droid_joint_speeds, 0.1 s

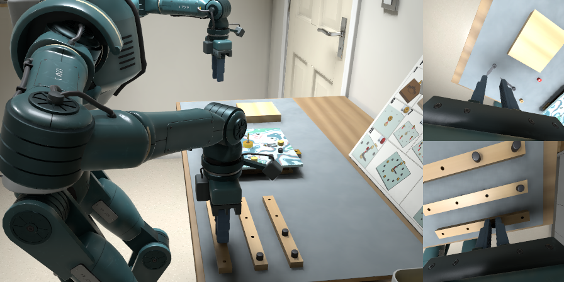R joints 61 86 -81 132 -105 77 -133, 300 -335 35, 1 0 -100, 1 -100 0, 11. L joints 88 81 -89 117 -91 90 -128, 374 371 121, 0 0 -100, 27 -96 0, 28. Torso joints 378. Base. Camera 218 -958 498, 9 91 -41, 99 -10 0

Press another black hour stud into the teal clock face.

[0.10, 0.06, 0.11, 0.07, 0.16, 0.15, -0.02, 0.93, 0.00, 0.01, 0.00, 0.00, 0.00, 0.00, 0.00, 0.75, 0.000, 0.000, 0.000, 0.00]
